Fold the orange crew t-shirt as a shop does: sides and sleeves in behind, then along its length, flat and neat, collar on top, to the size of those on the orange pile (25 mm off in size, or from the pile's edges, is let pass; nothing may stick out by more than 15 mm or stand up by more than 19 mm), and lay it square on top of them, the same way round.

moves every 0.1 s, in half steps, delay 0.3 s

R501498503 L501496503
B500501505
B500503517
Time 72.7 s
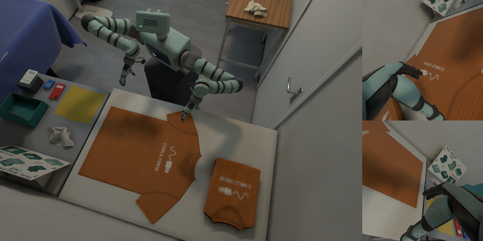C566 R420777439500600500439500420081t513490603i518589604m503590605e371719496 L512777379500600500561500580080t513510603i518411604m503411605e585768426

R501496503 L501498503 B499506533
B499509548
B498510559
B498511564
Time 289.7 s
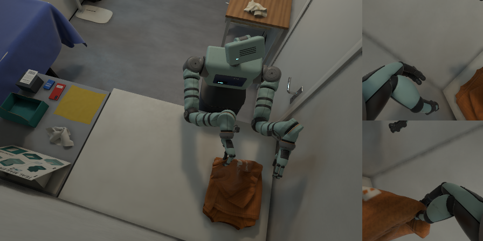C566 R553745301479580444522448417001t510530605i518542606m503545606e518773378 L608742292493592462526539589050t513492605i518429605m503430605e614773364

B443493495
B441492494
B442492494
B448493495
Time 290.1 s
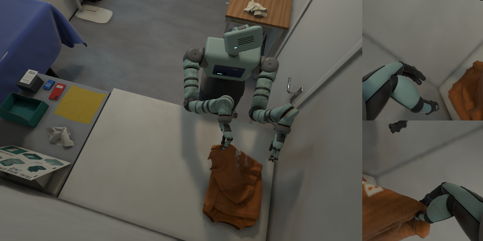C566 R552743323479580444521447418001t510530605i518542606m503545606e518773396 L607741314493592461527539588050t513492605i518429605m503430605e612773381

B456495496
B467496497
B479497498
hold
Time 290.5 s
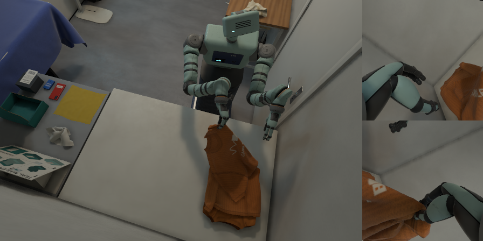C566 R550743345478580444520447417001t510530605i518542606m503545606e517773423 L605741336492592461528539588050t513492605i518429605m503430605e612773406

hold
hold
hold
hold
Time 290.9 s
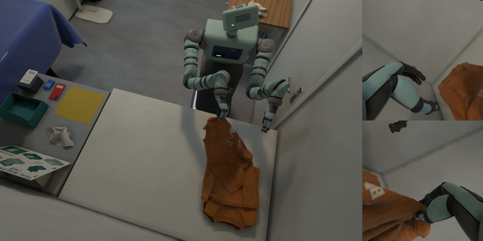C566 R550743355478580444519448417001t510530605i518542606m503545606e517773433 L604741345492592461529539587050t513492605i518429605m503430605e612773416

hold
hold
hold
hold
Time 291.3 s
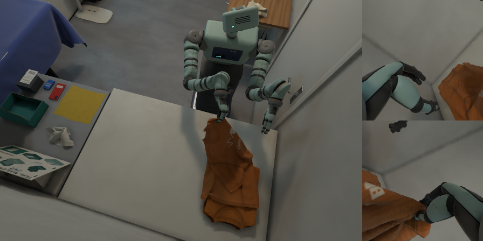C566 R550744355478580444520448417001t510530605i518542606m503545606e517773433 L604741345492592461528539587050t513492605i518429605m503430605e612773415

hold
hold
hold
hold
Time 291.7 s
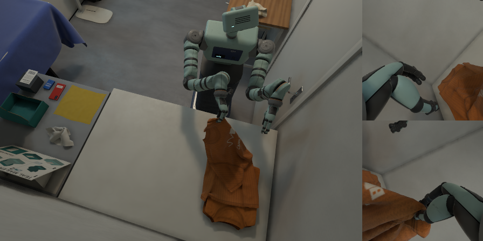C566 R550744354477580444519448417001t510530605i518542606m503545606e517773433 L604741344492592462529539588050t513492605i518429605m503430605e612773415

hold
hold
hold
hold
B500498500
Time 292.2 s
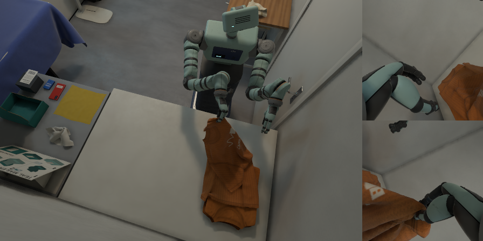C566 R550744355478580444520448417001t510530605i518542606m503545606e517773433 L604741344492592462529539588050t513492605i518429605m503430605e612773415

B499490498
B498479494
B497467492
B496455489
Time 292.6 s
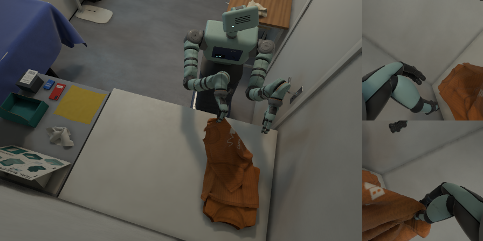C566 R550744355477580444520448417001t510530605i518542606m503545606e516773433 L604741344492592462528539588050t513492605i518429605m503430605e612773415

B496447487
B495442486
B495439485
B495439485
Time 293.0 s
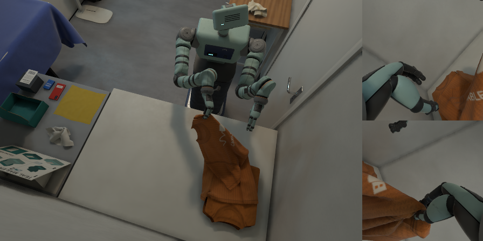C566 R533744359476580445518448417001t510530605i518542606m503545606e500773438 L587741348491592462531539587050t513492605i518429605m503430605e595773419

B495441485
B495446487
B496454489
B497465491
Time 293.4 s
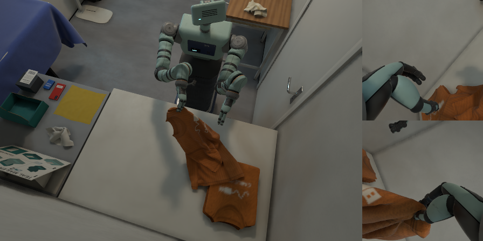C566 R495744370473580446513448416001t510530605i518542606m503545606e472773449 L549741356489592462535539585050t513492605i518429605m503430605e566773425

B498477494
B499489497
hold
hold
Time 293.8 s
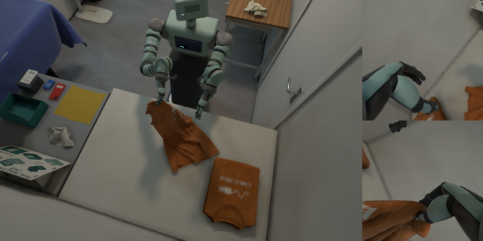C566 R471744379472580447510447416001t510530605i518542605m503545606e450773459 L524741363489592462538539584050t513492605i518429605m503430605e543773432

hold
hold
hold
hold
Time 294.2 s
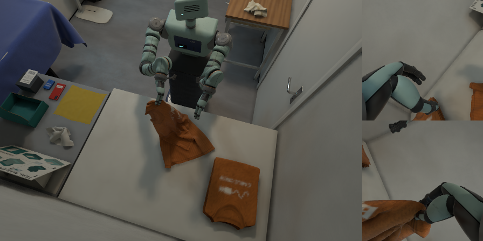C566 R472744379471580447510448415001t510530605i518542605m503545606e447773460 L525741363488592463538539584050t513492605i518429605m503430605e539773432

hold
hold
hold
hold
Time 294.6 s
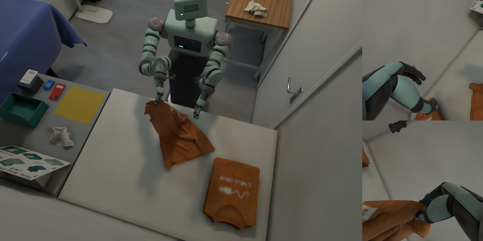C566 R471744379472580447510448415001t510530605i518542605m503545606e447773460 L524741363488592463538539584050t513492605i518429605m503430605e539773433

hold
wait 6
B505497500
Ri496471482 B515491500
B527485500
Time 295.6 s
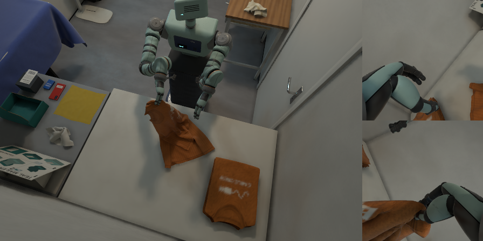C566 R471744379472580447510448415001t510530605i518542605m503545606e447773460 L524741363488592463538539584050t513492605i518429605m503430605e539773432

B538479500
B546475500
B549474500
L501494505 B546475500
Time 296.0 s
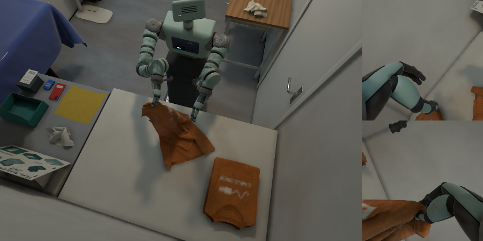C566 R465743373471580447511447416001t510530605i518542605m503545606e441773455 L518741357488592462538539584050t513492605i518429605m503430605e534773427

B540478500
B531484500
B519490500
hold
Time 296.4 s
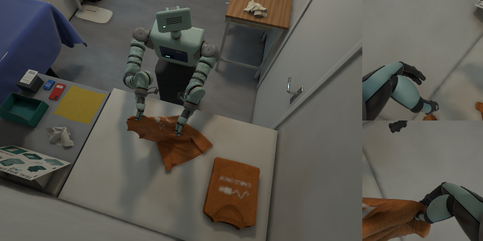C566 R448745356472580447510448415001t510530605i518542605m503545606e425773439 L501742340488592463538539584050t513492605i518429605m503430605e518773411

hold
hold
hold
hold
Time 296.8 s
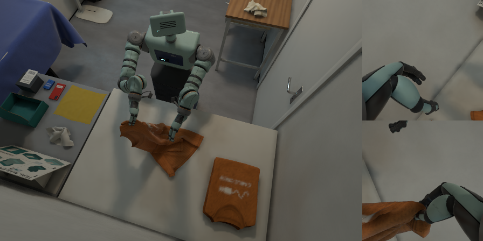C566 R441744350472580447510448415001t510530605i518542605m503545606e418773431 L494741334488592463538539584050t513492605i518429605m503430605e510773404

hold
hold
hold
hold
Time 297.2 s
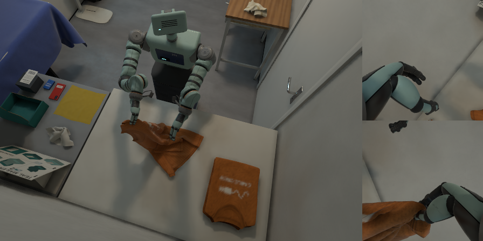C566 R442744350472580447510448415001t510530605i518542605m503545606e418773432 L495741334488592463538539584050t513492605i518429605m503430605e511773404

hold
hold
hold
hold
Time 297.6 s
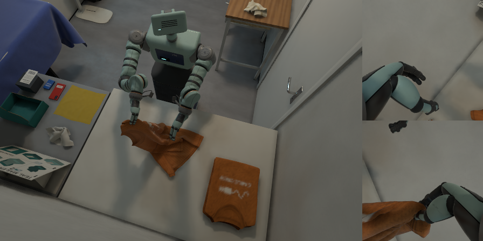C566 R442743351472580447510448415001t510530605i518542605m503545606e418773432 L495741334488592463538539584050t513492605i518429605m503430605e510773404

hold
hold
hold
hold
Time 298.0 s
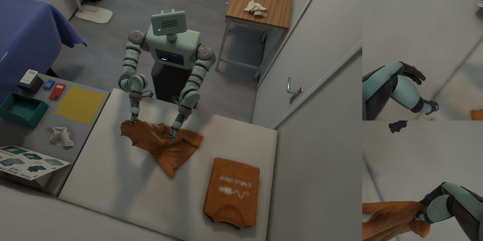C566 R442744350472580447510448415001t510530605i518542605m503545606e418773432 L495741334488592463538539584050t513492605i518429605m503430605e510773404

hold
hold
hold
hold
hold
